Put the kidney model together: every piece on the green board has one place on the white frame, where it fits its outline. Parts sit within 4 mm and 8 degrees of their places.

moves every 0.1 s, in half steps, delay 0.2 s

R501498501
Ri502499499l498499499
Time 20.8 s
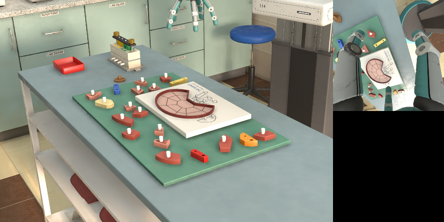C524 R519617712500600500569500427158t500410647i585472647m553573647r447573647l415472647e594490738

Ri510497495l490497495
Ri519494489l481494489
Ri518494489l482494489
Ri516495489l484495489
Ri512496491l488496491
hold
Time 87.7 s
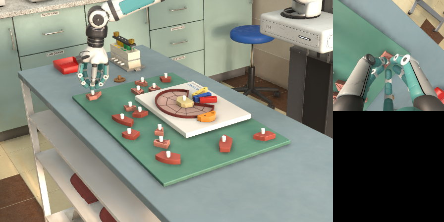C524 R425665686482598497482500598021t500481646i518494647m511515646r489515647l482494647e535579704

R503506500
R504512499500500497500t500501500i498501500m499499500r501499500l502501500
R504518499t500504500i495502500m497496500r503496500l505502500
R504520499l505502500
R504518501t500504501i494502500m497496500r503496500l505502500
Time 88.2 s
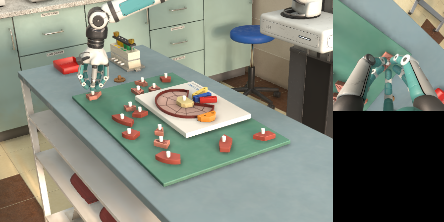C524 R426666686483598497482500598021t500481646i518494647m511515647r489515647l482494647e535582703

R504514501t500503500i498501499r502498499l502501499
R503508500t500503498i494502497m497495497r504495497l506502497
R503502500t500505497i492502495m495493495r505493495l508503495
hold
hold
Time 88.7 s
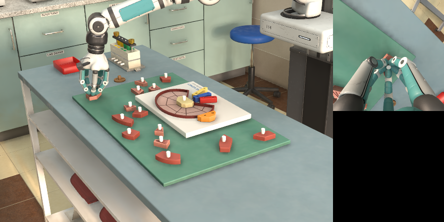C524 R426671685483599497482500598010t500487646i512496646m508511647r492511646l488496646e535586703

R503484500m496495497r504495497
R504468501
R506450500
R510440499500496500500
R528440491500488500500
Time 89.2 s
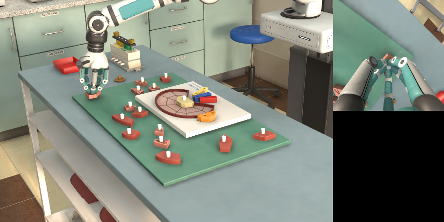C524 R426668685483599497482500598008t500488646i512496646m507510646r493510646l489496646e535583703

R547448484501482499500
R568466477501474499500
R580486472500468497500
R592494467500462497500
R606496461500456497500
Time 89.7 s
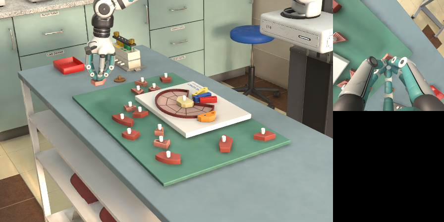C524 R435655682484599495469499595008t500488646i512496646m507510646r493510646l489496646e540559702

R616498459501452499500
R620498458500452497500
R618500457500452497500
R618500457499452499500
R613498459497452500500
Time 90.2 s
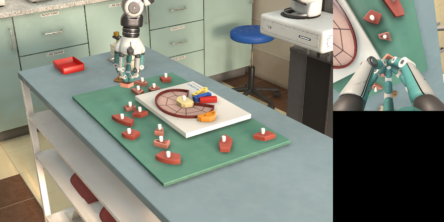C524 R464655671488599490433499574008t500488646i512496646m507510646r493510646l489496646e554536699

R606498464497456500500
R589500470499464499500
R565504477499474499500
R538510487499482499500
R518518496
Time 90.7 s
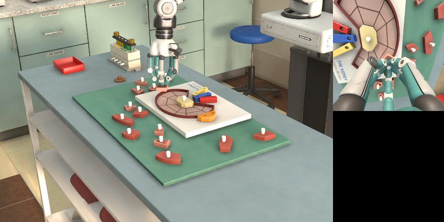C524 R493655660493599485408499540008t500488646i512496646m507510646r493510646l489496646e567523696

R506520500i493503497l507502497
R501518501
R501512501t500502498i495503497m497496497r503496497l506502497
Rt500502499i496502497m497497498r503496498l505502497
hold
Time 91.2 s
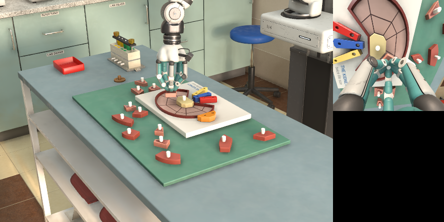C524 R498660657495599484406500533008t500488646i512496646m507510646r493510646l489496646e567524695

hold
R500498503t500502499
hold
hold
hold
